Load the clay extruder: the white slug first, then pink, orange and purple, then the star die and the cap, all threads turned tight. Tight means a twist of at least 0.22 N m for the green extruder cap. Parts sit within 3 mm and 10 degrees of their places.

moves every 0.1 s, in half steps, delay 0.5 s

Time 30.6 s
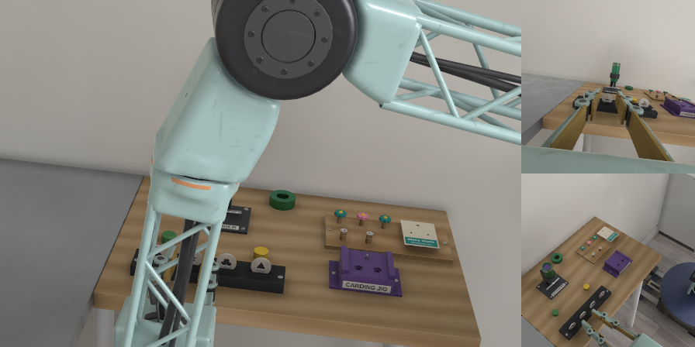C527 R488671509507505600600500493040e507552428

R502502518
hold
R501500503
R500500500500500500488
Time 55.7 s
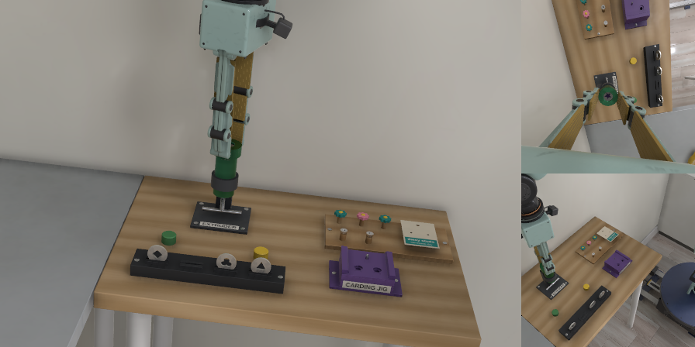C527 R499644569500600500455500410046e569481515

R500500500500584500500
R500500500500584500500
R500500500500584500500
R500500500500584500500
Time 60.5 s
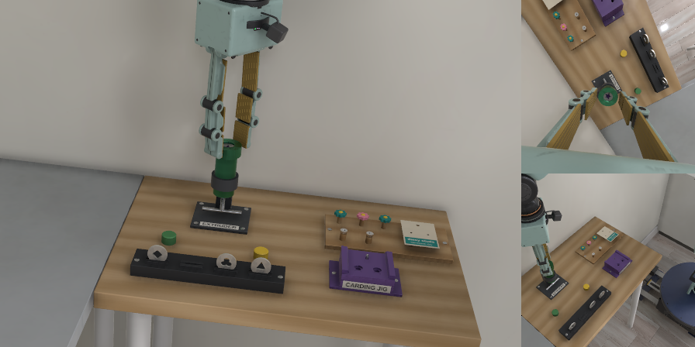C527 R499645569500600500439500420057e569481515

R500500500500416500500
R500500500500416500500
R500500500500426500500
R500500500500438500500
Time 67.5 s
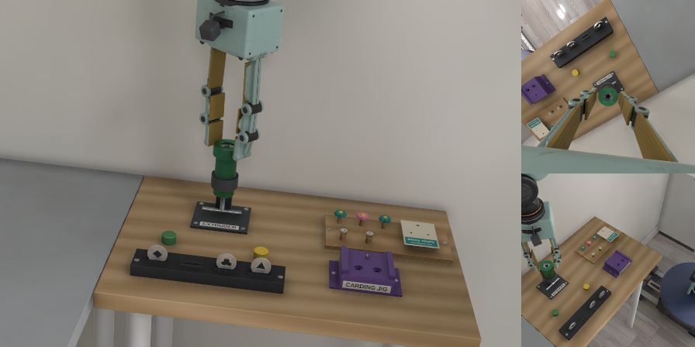C527 R499645569500600500423500564057e569481515

R498500499500416500500
R500500500501416498500
R500500500501418498500
R500500500500418500500
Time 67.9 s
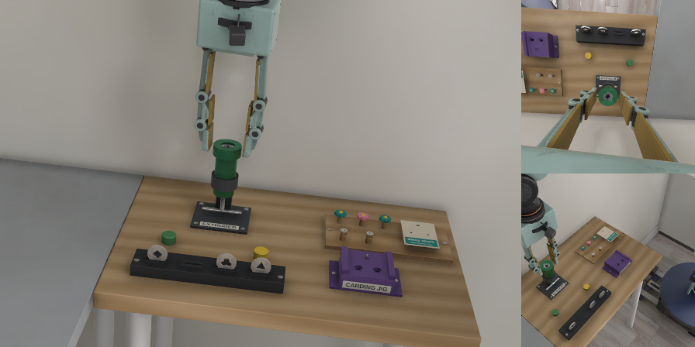C527 R499645569500600500400500509057e569481515

R500500500500418500500
R500500500500418500500
R500500500500418500500
R500500500500416500500
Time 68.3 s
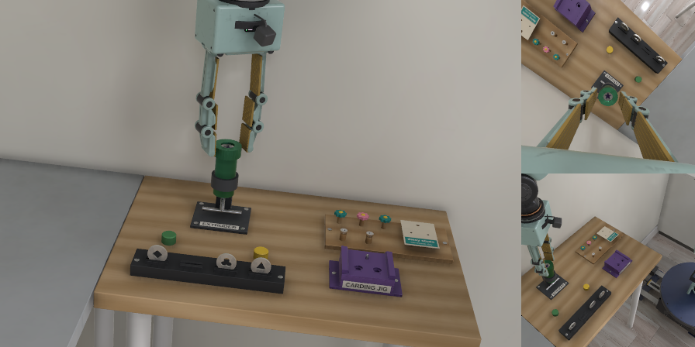C527 R499645569500600500414500450057e569481515

R500500500500416500500
R500500500500418500500
R500500500500418500500
R500500500500418500500
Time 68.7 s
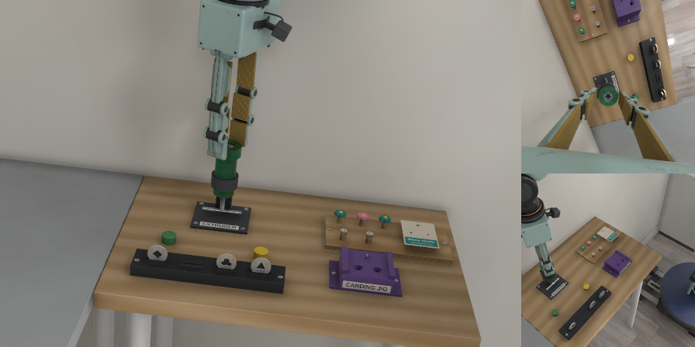C527 R499645569500600500451500413057e569481515

R500500500500418500500
R500500500500418500500
R500500500500420500500
R500500500500430500500
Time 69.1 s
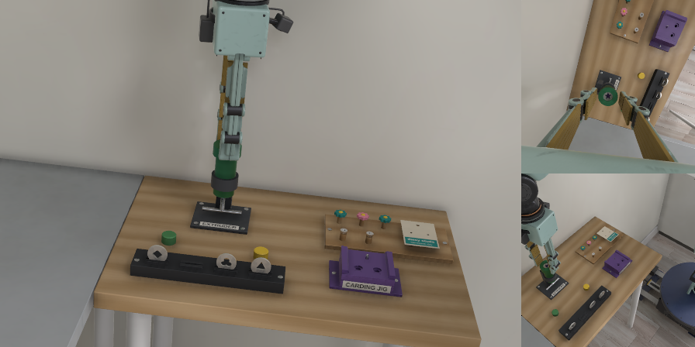C527 R499645569500600500518500402057e569481515

R500500500500446500500
R500500500500470500500
hold
hold
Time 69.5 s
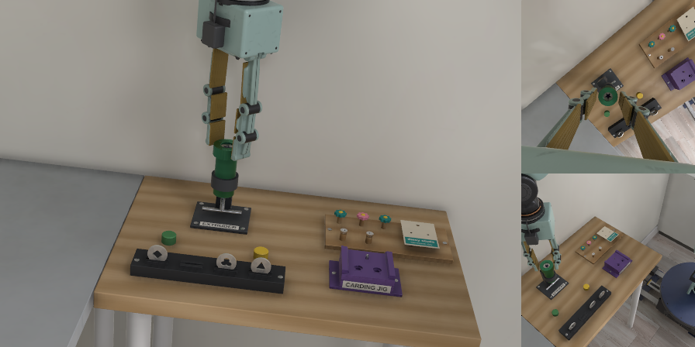C527 R499645569500600500570500429057e569481515

R500500500500500500481
hold
hold
hold
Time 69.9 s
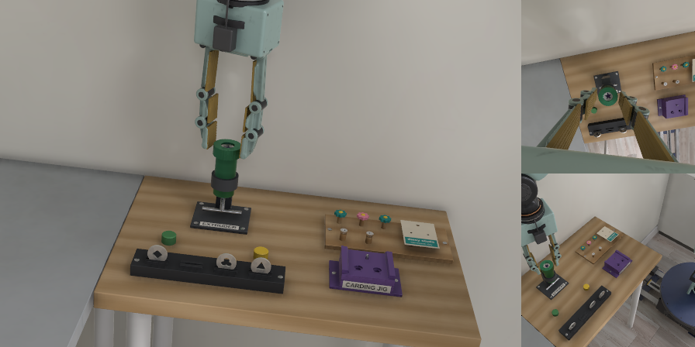C527 R499645569500600500593500462057e569481515

hold
hold
R500500500500506500500
R500500500500526500500
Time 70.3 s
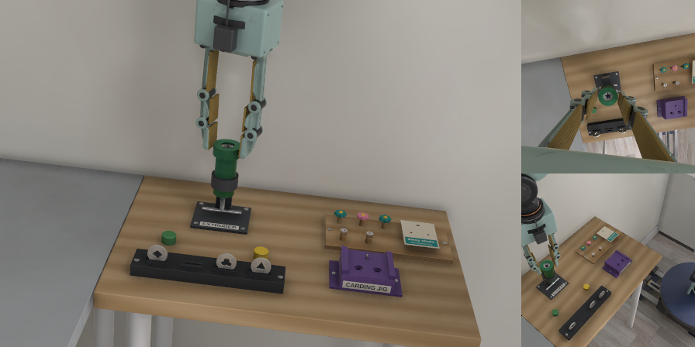C527 R499645569500600500593500463053e569481515

R500500500500548500500
R500500500500566500500
R500500500500576500500
R500500500500582500500
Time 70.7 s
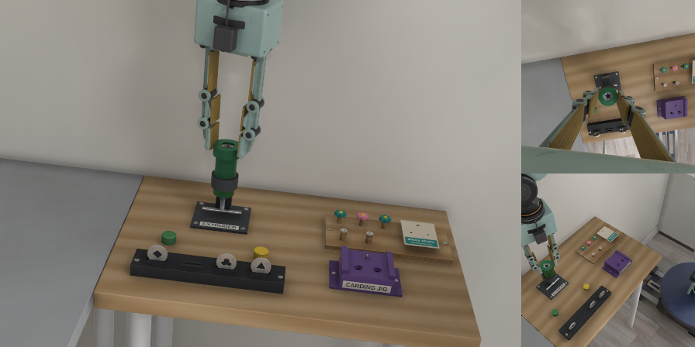C527 R499645569500600500593500463047e569481515

R500500500500584500500
R500500500500582500500
R500500500500582500500
R500500500500584500500
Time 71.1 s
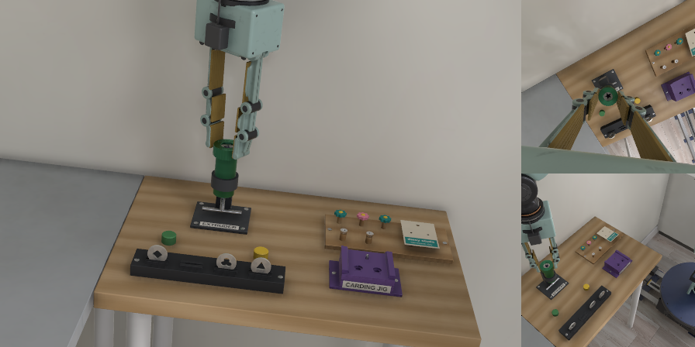C527 R499645569500600500572500431047e569481515

R500500500500584500500
R500500500500582500500
R500500500500582500500
R500500500500582500500
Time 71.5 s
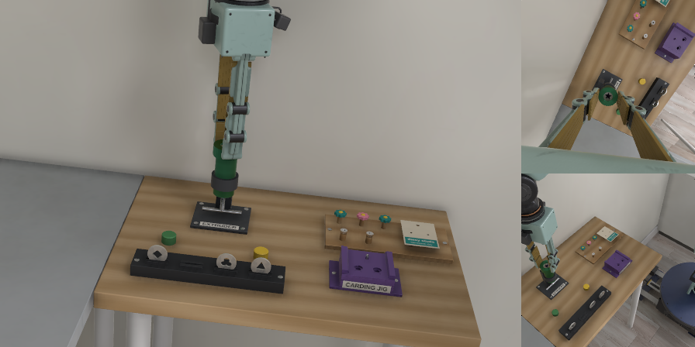C527 R499645569500600500520500402047e569481515

R500500500500584500500
R500500500500584500500
R500500500500584500500
R500500500500582500500
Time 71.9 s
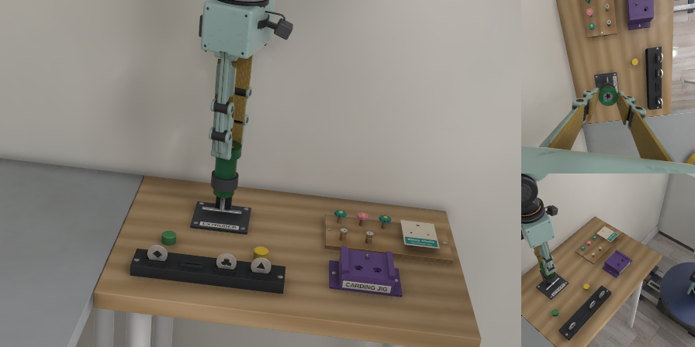C527 R499645569500600500467500406047e569481515

R500500500500582500500
R500500500500582500500
R500500500500584500500
R500500500500584500500
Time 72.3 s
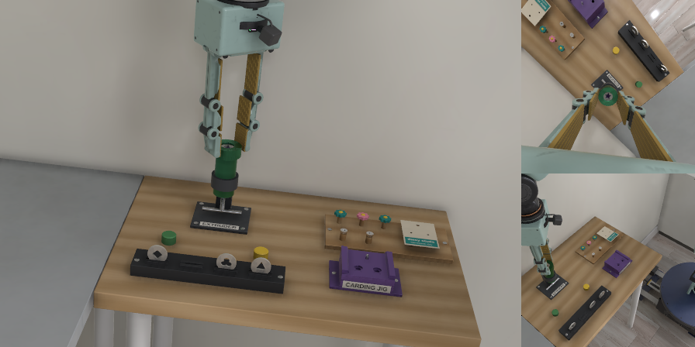C527 R499645569500600500418500442047e569481515

R500500500500582500500
R500500500500582500500
R500500500500584500500
R500500500500584500500
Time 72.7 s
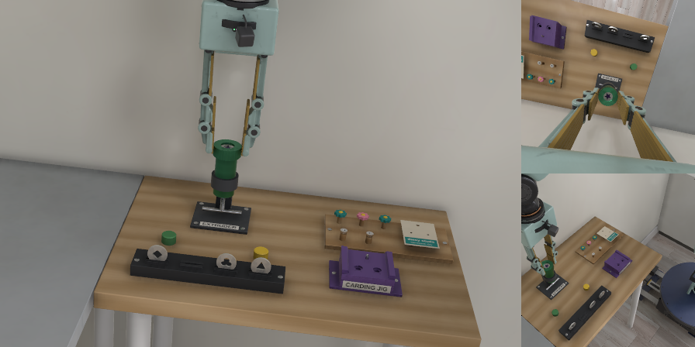C527 R499645569500600500400500507047e569481515

R500500500500582500500
R500500500500582500500
R500500500500582500500
R500500500500572500500
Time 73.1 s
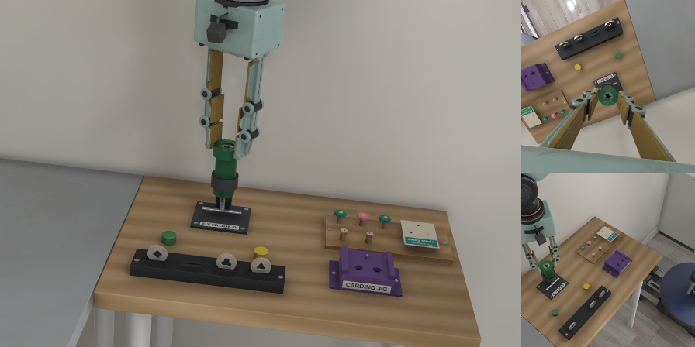C527 R499645569500600500422500563047e569481515

R500500500500558500500
R500500500500534500500
hold
hold
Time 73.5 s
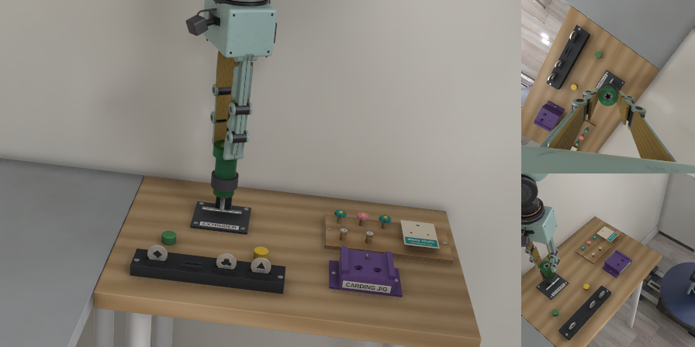C527 R499645569500600500471500596046e569482515

R500500500500504500500
R500500500500520500500
R500500500500534500500
R500500500500528500500
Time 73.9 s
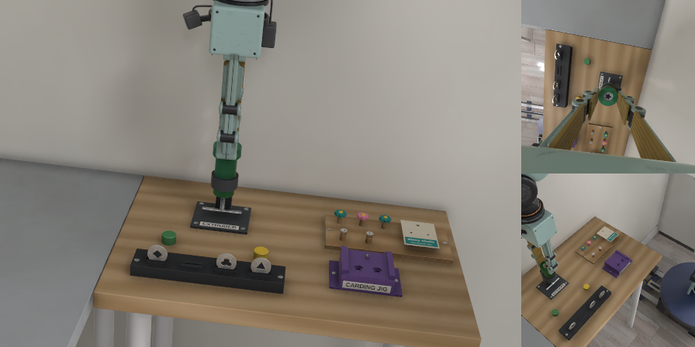C527 R499645569500600500504500600047e569482515

hold
R500500500500506500500
hold
hold
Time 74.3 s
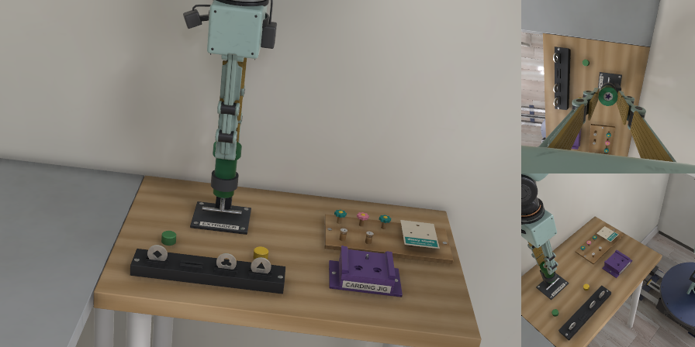C527 R499645569500600500512500599047e569482515

R500500500500502500510
hold
hold
hold
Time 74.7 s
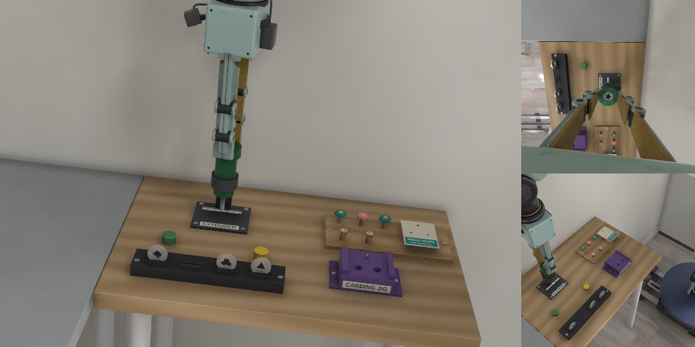C527 R499645569500600500521500598047e569482515

R500496500
R500480500
R499460497500500500533
R499438487
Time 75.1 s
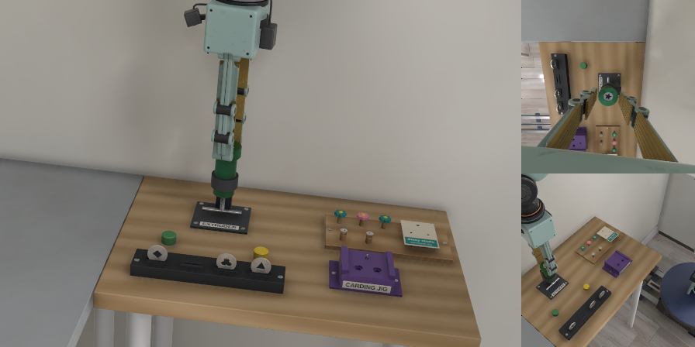C527 R499645569500600500521500598057e569482515

R499426477
R499428470
R498440472
R498458479
R497470486
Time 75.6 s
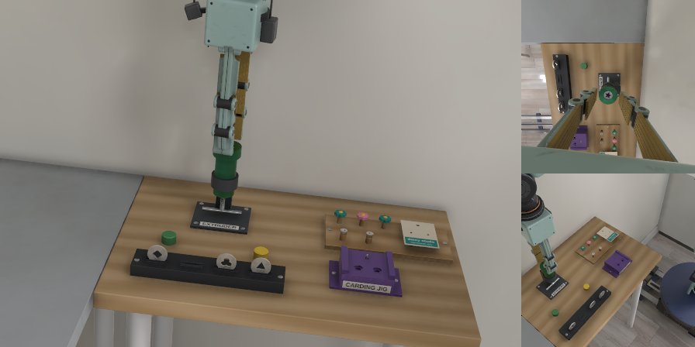C527 R499642569500600500521500598057e570480514

R500486493
hold
R500500500
hold
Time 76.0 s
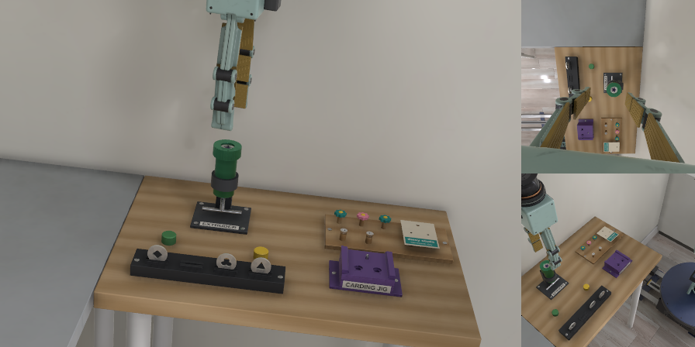C527 R499627563500600501521499598090e575471507

hold
hold
hold
hold
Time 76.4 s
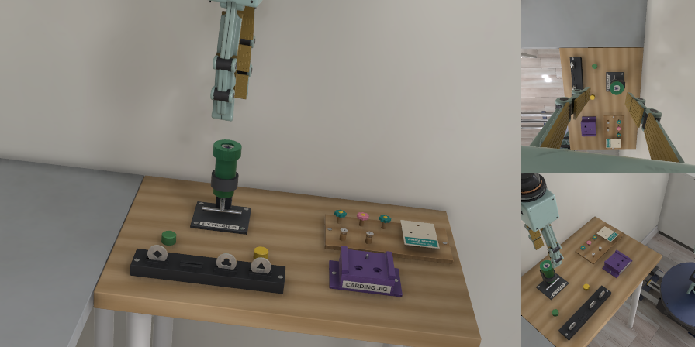C527 R499623561500600500521500598090e576469505

hold
hold
hold
hold
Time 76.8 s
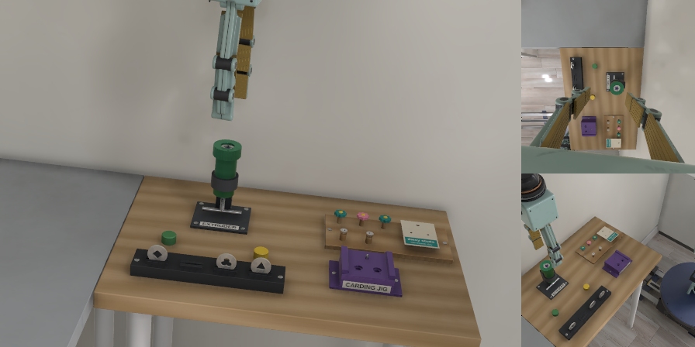C527 R499623561500600500521500598090e576469505

hold
hold
hold
hold
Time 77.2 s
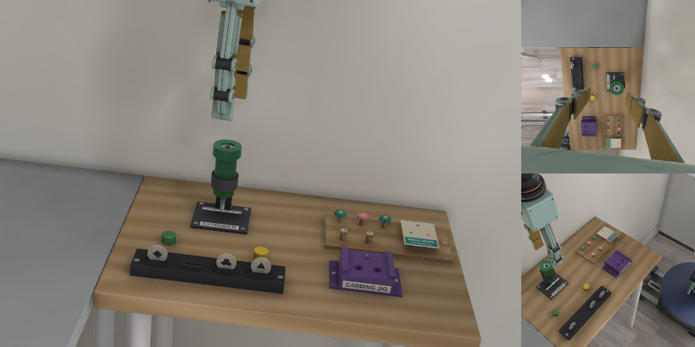C527 R499623561500600500521500598090e576469505

hold
hold
hold
hold
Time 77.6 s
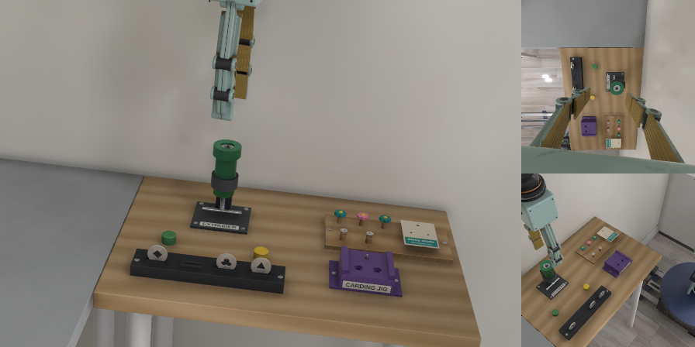C527 R499623561500600500521500598090e576469505

done
